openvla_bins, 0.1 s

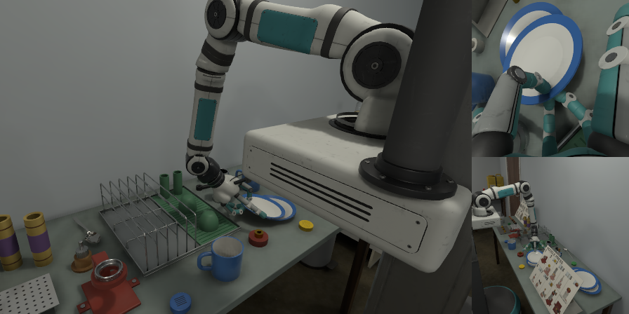R 30 174 966, 58 64 49, -74 67 -1, 4, tips 0 -13 133, 110 -36 132, 6 5 135, -7 6 135, -113 -37 129. Base. Camera 552, 6 -93 -37

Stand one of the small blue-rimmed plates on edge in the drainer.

128 124 127 128 128 128 0 128 131 126 126 128 130 127 126 126 129 126 126 129 128 129 128 128 128
